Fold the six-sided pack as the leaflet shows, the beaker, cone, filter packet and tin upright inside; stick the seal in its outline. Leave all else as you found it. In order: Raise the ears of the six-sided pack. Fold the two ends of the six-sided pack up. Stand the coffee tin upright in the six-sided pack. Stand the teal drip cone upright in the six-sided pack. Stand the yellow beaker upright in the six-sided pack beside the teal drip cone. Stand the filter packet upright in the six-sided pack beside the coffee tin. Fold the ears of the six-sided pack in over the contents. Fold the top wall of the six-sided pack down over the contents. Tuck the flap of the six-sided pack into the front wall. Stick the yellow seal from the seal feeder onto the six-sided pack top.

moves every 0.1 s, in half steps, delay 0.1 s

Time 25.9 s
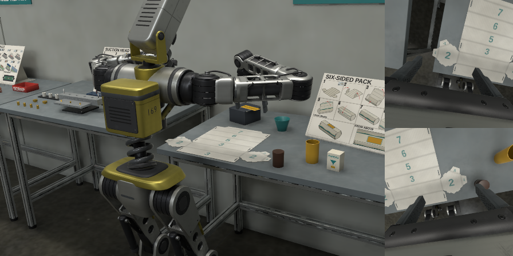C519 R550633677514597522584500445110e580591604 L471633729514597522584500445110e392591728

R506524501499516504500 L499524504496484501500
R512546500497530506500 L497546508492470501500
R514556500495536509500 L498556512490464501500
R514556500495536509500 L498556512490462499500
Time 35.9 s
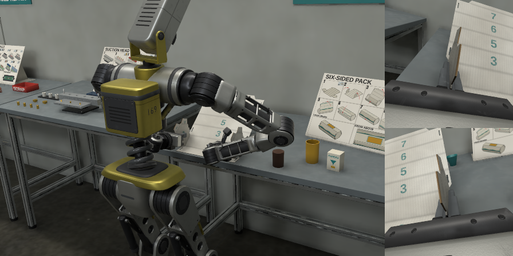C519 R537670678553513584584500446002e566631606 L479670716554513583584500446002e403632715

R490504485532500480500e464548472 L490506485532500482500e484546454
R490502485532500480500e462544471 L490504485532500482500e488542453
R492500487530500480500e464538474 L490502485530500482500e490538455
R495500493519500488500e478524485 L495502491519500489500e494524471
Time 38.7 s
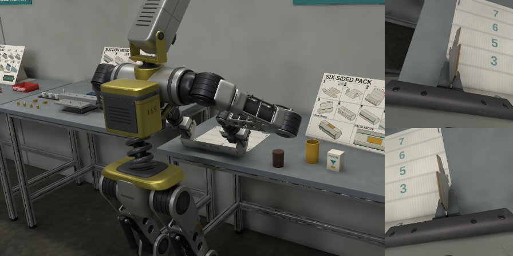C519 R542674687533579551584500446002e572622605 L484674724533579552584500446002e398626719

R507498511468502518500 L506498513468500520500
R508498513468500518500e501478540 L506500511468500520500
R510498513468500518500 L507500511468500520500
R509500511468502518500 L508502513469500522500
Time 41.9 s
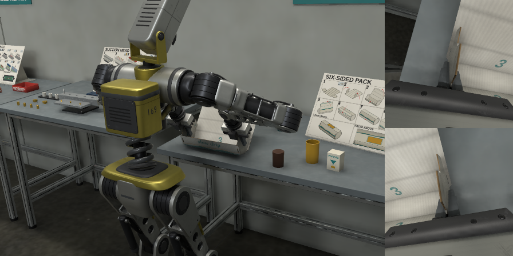C519 R542673687531582548584500446002e572621607 L485673724532582548584499446002e399623721

hold
hold
hold
R500502500500500500522
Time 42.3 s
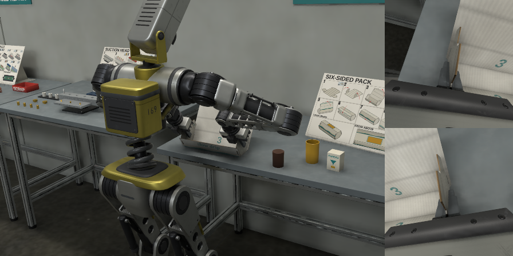C519 R542674686535576554584500446002e572622605 L484674723535576554584500446002e398625719

hold
hold
hold
R494482487
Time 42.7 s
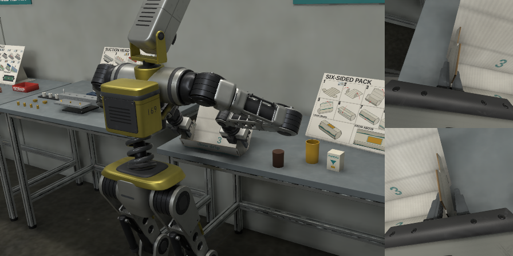C519 R542674686535576554584500446024e572622605 L484674723535576554584500446002e398625719

R479448462
R476434453496496501500
R482446458490486499500
R494464469486476498500
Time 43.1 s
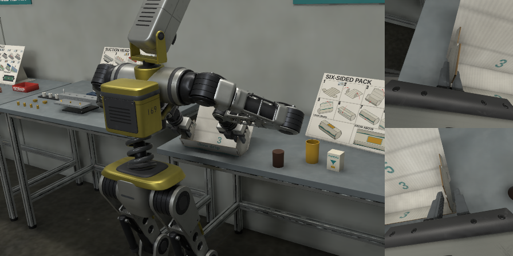C519 R538665680534577554585500447024e574619602 L484674723535576554584500446002e398625719

R501476476484472498500
R506484481482470498500
R512490482480468499500
R516494484480468499500
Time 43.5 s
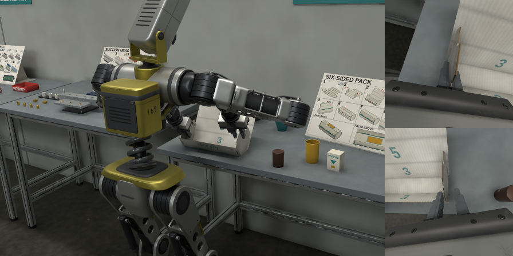C519 R538659674525583551594494465024e577612597 L484674723535576554584500446002e398625719

R520496485480468499500
R521498487482468498500
R521498487482468498500
R523500487482468498500e504472485
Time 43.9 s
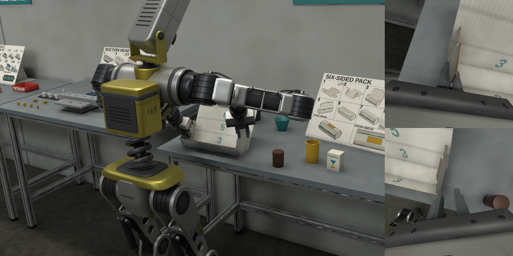C519 R542658671514589543599489490024e579605591 L484674723535576554584500446002e398625719

R523500487480468499500
R523500487480468499500
R522500485482468498500
R524500485482468498540
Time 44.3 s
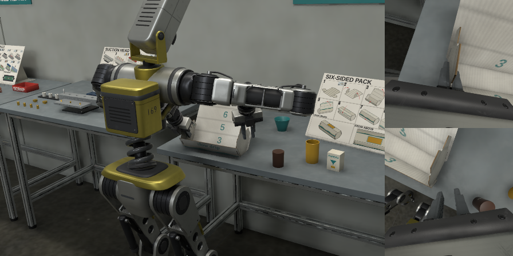C519 R546658668506595532598489515024e580600588 L484674723535576554584500446002e398625719

R524500485480468499540
R524498485479468497533
R522500485481468496500
R522500485482468498500
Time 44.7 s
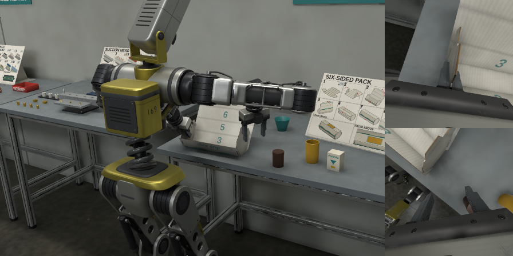C519 R552658664501598518591491540068e580598588 L484674723535576554584500446002e398625719

R524500485480468499500
R530498482482470498500
R542498478486476498500
R561498470490484499500
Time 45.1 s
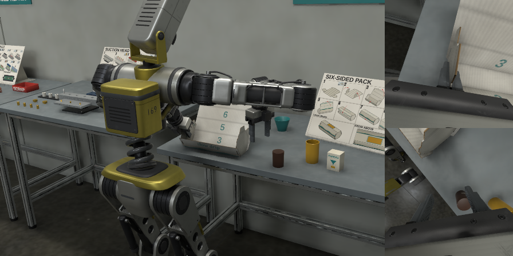C519 R557658661500600505579498561068e580597590 L484674723535577554584500446002e398625719

R582496461
R572496464
R536498481
hold
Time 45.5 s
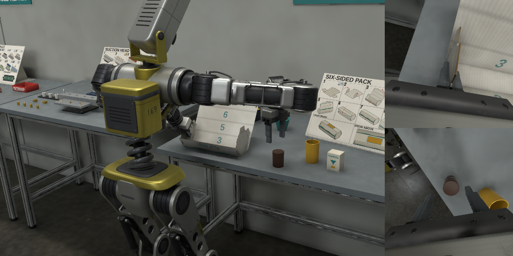C519 R572657653499600500575500566068e579595582 L484674723535576554584500446002e398625719

R500500502500500498500
hold
hold
R500538500
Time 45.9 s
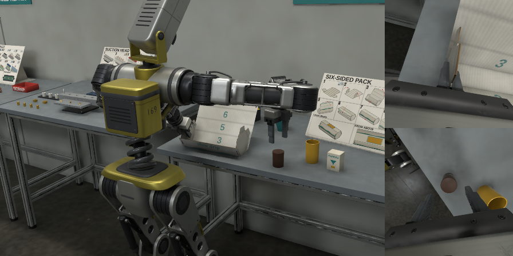C519 R573657653500600500575500567068e579595581 L484674723535576554584500446002e398625719

R502574500e501512506
R504580499
R502562502
R500544500
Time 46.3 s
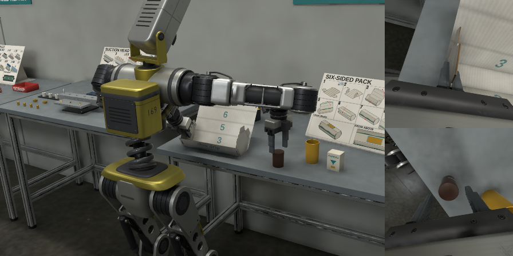C519 R573669653500600500575500567068e579597583 L484674723535577554584500446002e398625720

R500528500
R500516500
R500508500
R500504500
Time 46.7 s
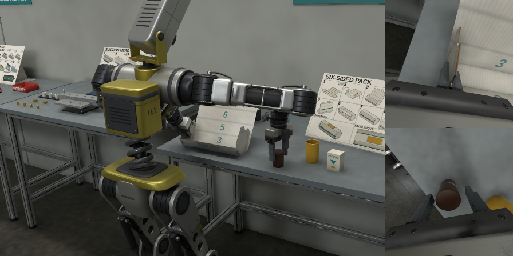C519 R573676653500600500575500567068e579599584 L484674723535577554584500446002e398625720

hold
hold
R500500500500500500469
hold
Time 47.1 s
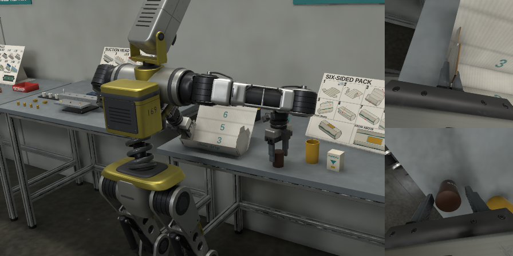C519 R573676653500600500575500567068e579600584 L484674723535577554584500446002e398625720

hold
hold
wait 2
R500492500500500500490
R493458505
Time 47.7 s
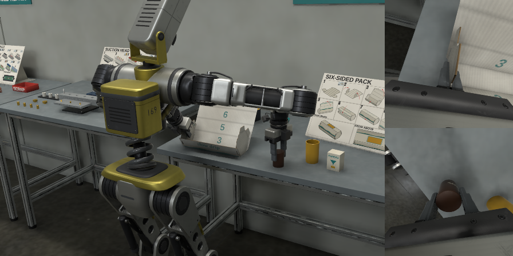C519 R573676653500600500575500567044e579600584 L484674723535577554584500446002e398625720

R483420512
R469408522
R456414532
R443426542
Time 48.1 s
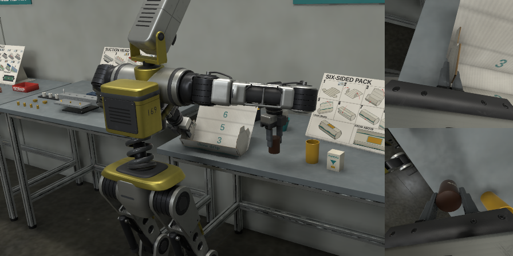C519 R568660656500600501575499567044e580596584 L484674723535576554584500446002e398625720

R435434547
R430440549e502482574
R428444552
R426448552
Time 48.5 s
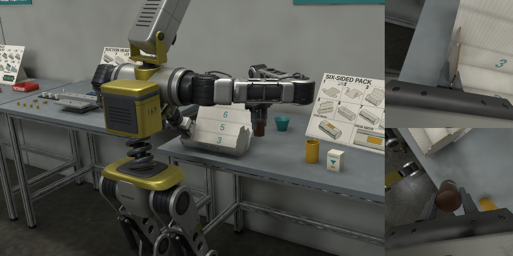C519 R554646666500600500575499567044e581594597 L484674723535577554584500446002e398625720

R424452554
R425456556
R427464556500498500500
R436500555
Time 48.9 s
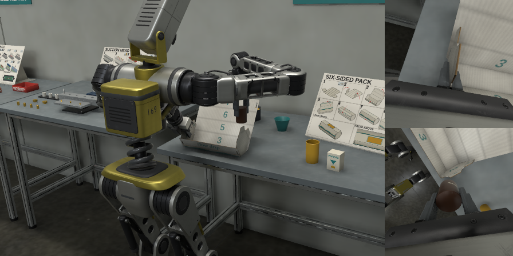C519 R538636678500600500575500567044e578590616 L484674723535577554584500446002e398625719

R452542553
R477578539e482528535
R499594526
R511602519
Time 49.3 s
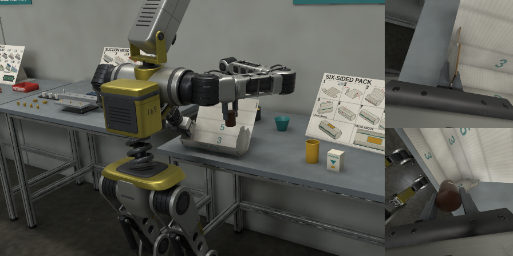C519 R529646688500600500574500567044e572593630 L484674723535577554584500446002e398625719

R510598515
R505560509500498500500
R502520504
hold
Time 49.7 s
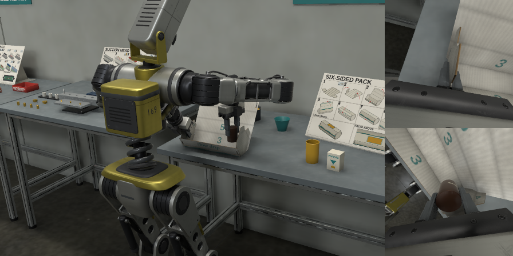C519 R531662691500600500574500568044e571602631 L484674723535577554584500446002e398625719

hold
R500536500
R500570500
R500566498
R500540500
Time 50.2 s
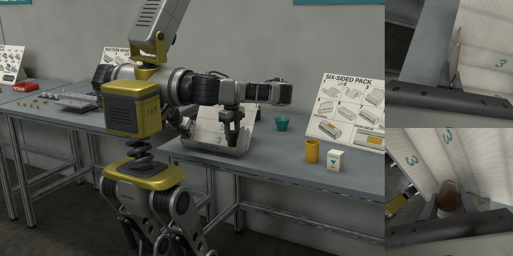C519 R531670690500600499574500568044e570605631 L484674723535577554584500446002e398625720

R498522500
R500510500
R500502500
R500502500500502500514
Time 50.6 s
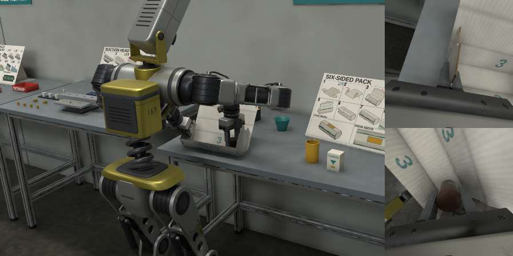C519 R531676690500600500574500568044e569608631 L484674723535577554584500446002e398625720

R500500500500502500510
hold
hold
R500494500
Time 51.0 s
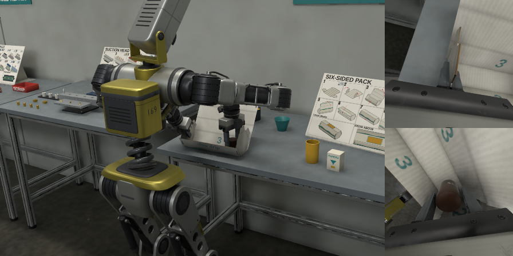C519 R531676690500600500574500567054e569608631 L484674723535577554584500446002e398625719

R504458501
R508420501500504500500e514458496
R518402502500514500500e517448492
R533406504500522500520
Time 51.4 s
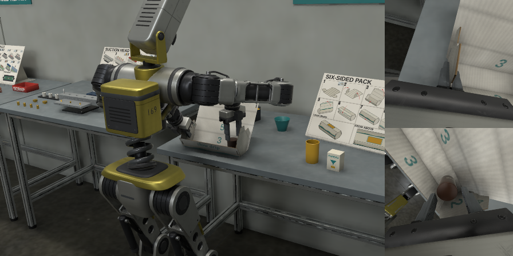C519 R532664690500600500576500565054e570604630 L484674723535577554584500446002e398625719

R555424507500526500500
R576444512500530500500
R591468514500530502500
R597488518500526500500
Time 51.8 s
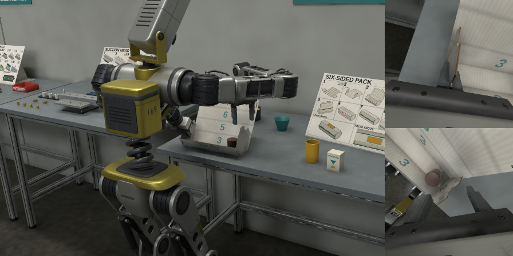C519 R545649692500600501588500548074e574596626 L484674723535577554584500446002e398625719

R595512520498518500500
R585526519500510500500
R552522511
R519508506500502498500
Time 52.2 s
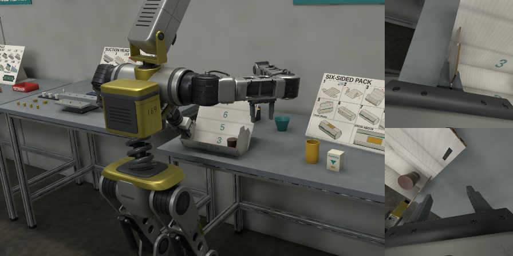C519 R564652696499600500593501537074e574596624 L484674723535577554584500446002e398625719

hold
R500500500
L500502502500500500522
hold
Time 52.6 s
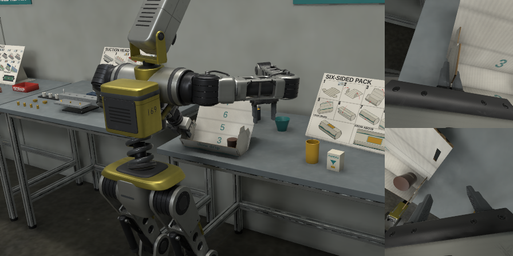C519 R565652696500600500593500537074e574596625 L484674723535577554584500446002e398625719

hold
L502500500
L499494496
L487470479
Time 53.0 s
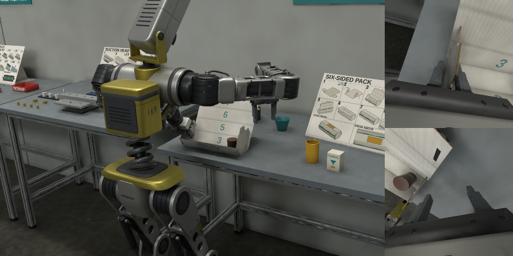C519 R565652696500600500593500537074e574596625 L484674723535577554584500446024e398625719

L475440463
L475422461498500500500e498476512
L484416472498500502500
L501414496496502502500
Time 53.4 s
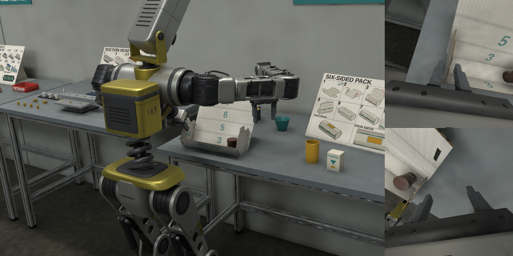C519 R565652696500600500593500537074e574596625 L480661716535577553584500446024e397622721

L517416520496504502540
L525418537497504504540
L528422543495502505540
L526422545496502502534e519450520
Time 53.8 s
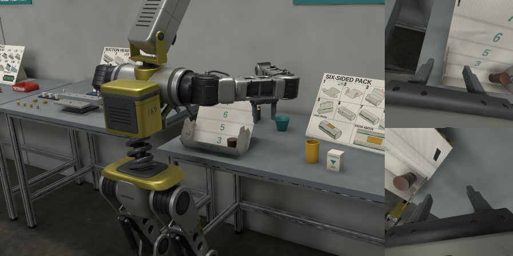C519 R565652696500600500593500537074e574596625 L483643721534579551583500444075e401615725

L522420546
L518418548500500500500
L516426544
L510454527
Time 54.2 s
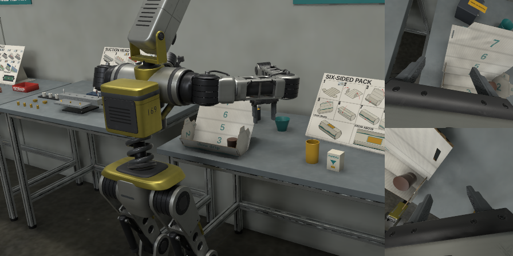C519 R565652696500600500593500537074e574596625 L488626731534580549582500443097e405605729

L503484510500500500500
hold
hold
hold
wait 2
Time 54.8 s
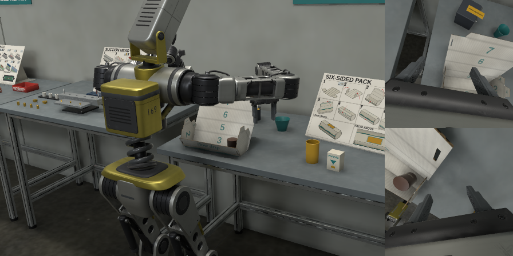C519 R565652696500600500593500537074e574596625 L489622733534580549582500443097e406602729

L500502500
hold
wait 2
B502500496
B506500485
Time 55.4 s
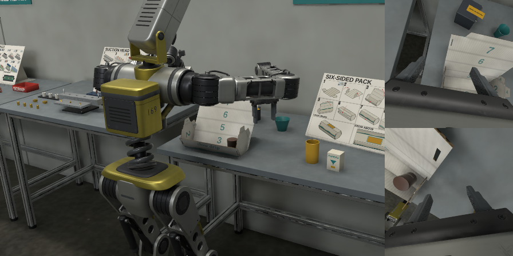C519 R565652696500600500593500537074e574596625 L489622733534580549582500443097e406602729

B512500469
B519499454
L504500499 B524499442
R502502498 B527498434
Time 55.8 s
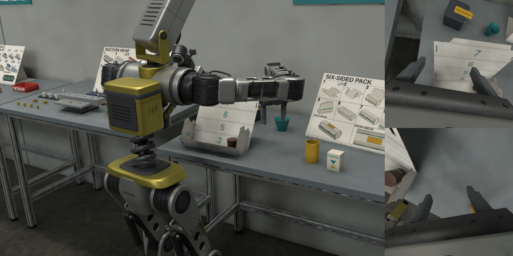C519 R577652689500600500596500527074e577596618 L504622733539580545576500435097e418602737

R502500498 L502500500 B528498430
B528498430
B527499435
L500500500 B524499443
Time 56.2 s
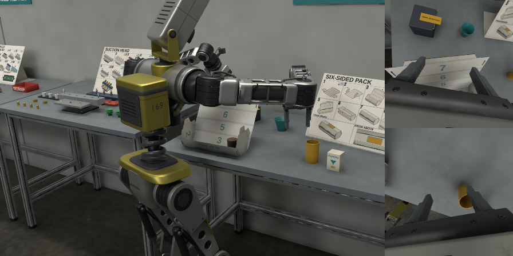C519 R597652671500600500600500507074e583596602 L536622730547580536561500421097e452602750

B519499454
B512499468
R498500500 L496498501 B506500484
R496498502
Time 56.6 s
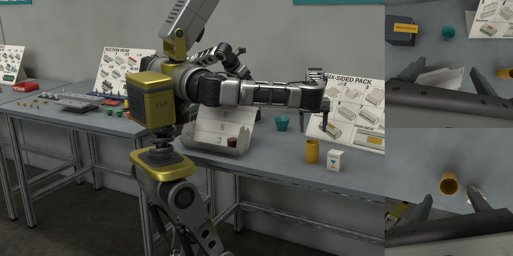C519 R607652658500600500600500494074e585596590 L554622724551580530551500414097e476602756

L496500502
R500500502
hold
hold
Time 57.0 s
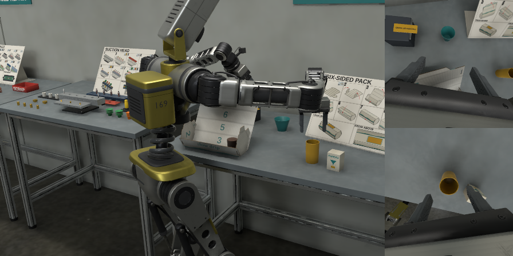C519 R607652659500600500600500494074e585596590 L553622725551580530550500414097e477602756

hold
R498502500 L529518520498502502500
R498504498 L560534543497504506500
L573534553497504506500
L576522555497504506500
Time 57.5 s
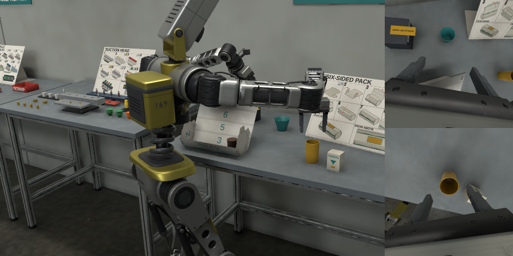C519 R607653659500600500600500494074e585597590 L559626729550582528549500413097e478603755

L576514555497504506500
L578514556497504504500
L575524553497506504500
L567540550497504504500
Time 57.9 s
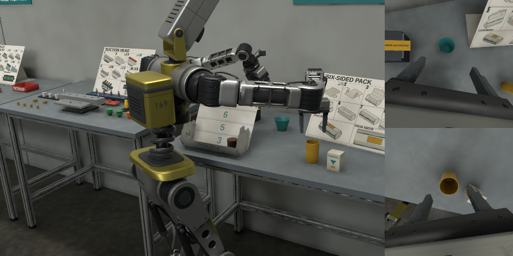C519 R607653659500600500600500494074e585597590 L576630741546585525547500412097e486604752

L551562538498502502500e530510480
L536582526
L520592516
L511590509
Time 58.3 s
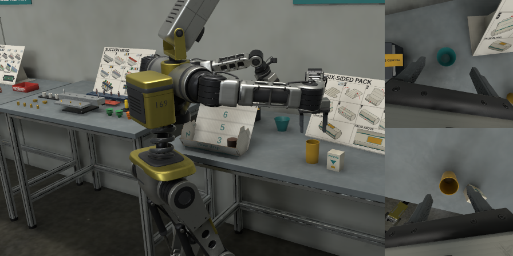C519 R607653659500600500600500494074e585596590 L587643749544587522545500411097e492606748

L504556503
L500520500
hold
L500500500
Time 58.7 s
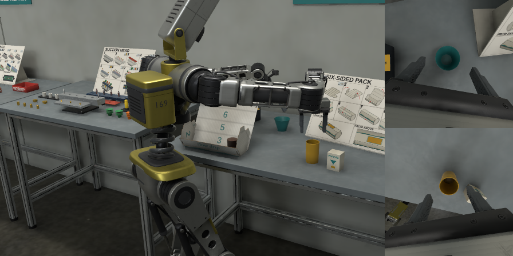C519 R607653659500600500600500494074e585597590 L589655750545587522545500411097e492612746

R500506500 L502506502
R500538500 L513534506
R502570498 L522562511
R502576498 L526570513
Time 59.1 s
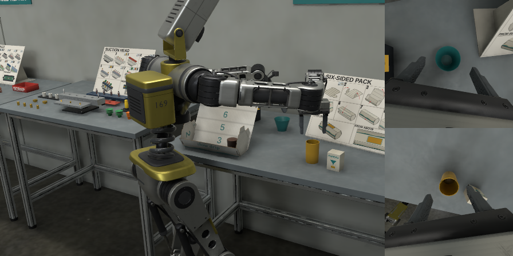C519 R607656659500600500600500494074e585598590 L589658751545586522545500411097e493613745

R502564500 L524556511
R500544500 L517538508
R498528500 L511524507
R500516500 L506514503
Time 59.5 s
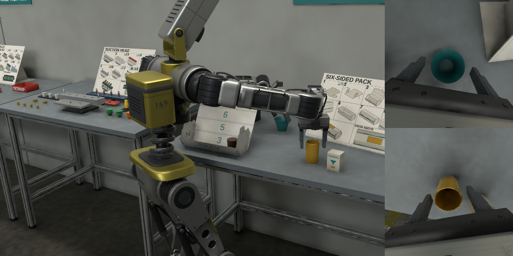C519 R607670658500600500600500494074e584604591 L594670753545587522545500411097e498616739

R500508500 L502506502
R500504500 L502502500
hold
hold
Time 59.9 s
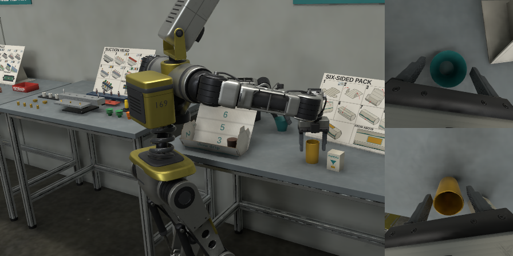C519 R607672658500600500600500494074e583605591 L595672754545587522545500411097e499617738

R500498500500500500469 L500500500500500500469
hold
hold
hold
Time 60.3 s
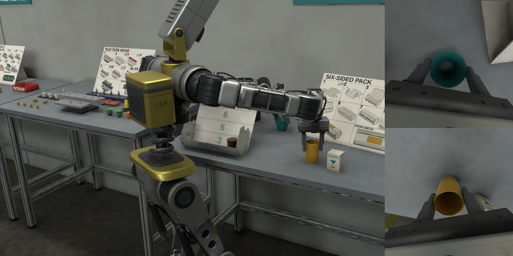C519 R607672658500600500600500494050e583605591 L595672753545586522545500411072e499617738

hold
L500500500500500500493
R498494498500500500490 L500492500500500500504
R487464490 L498458496
R469436480 L494420489e491466525
R445442467 L489402477e489460528
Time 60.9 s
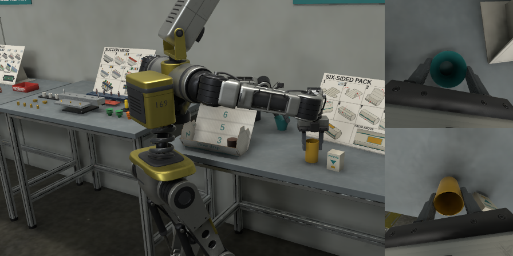C519 R606669657500600500600500494050e584604590 L595669753545586522545500411071e498616739

R430468459 L484404468e491464523
R452490470 L479410462500498502500e492468519
R482498488 L474414457500494502500e494470515
L468418454500492500500e496474513
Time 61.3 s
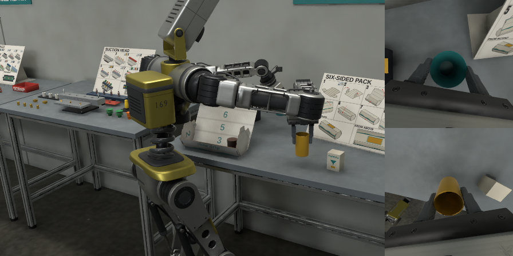C519 R595661651501600500600499494050e583601579 L592648747545586523546500411071e496608744

L460422453500490500500e492474513
L447428452498490500500e490478513
L441434453498490502500e488478514
Re502494500 L436440454500490502500e487480512
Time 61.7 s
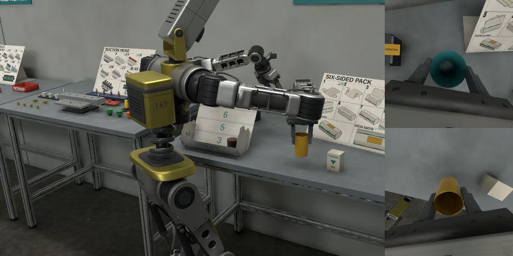C519 R594661650500600500600500494050e583601579 L583631737544586526551500414071e494603747

L432442454500490500500e487480512
L426444457498490500500e487476512
L424446457498490502500e484454516
L420450462500488502500e478436519
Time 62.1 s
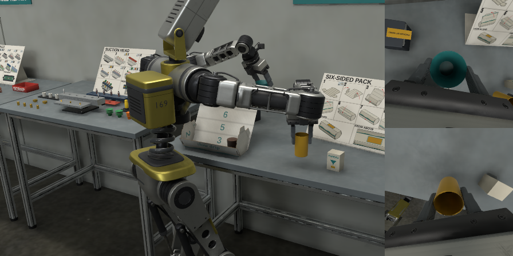C519 R594661650500600500600500494050e583600579 L568619727542586529557500418071e491598750

Re500498500 L421458470500490502500e470430520
L449476482498494502500e476452513
L481494494
hold
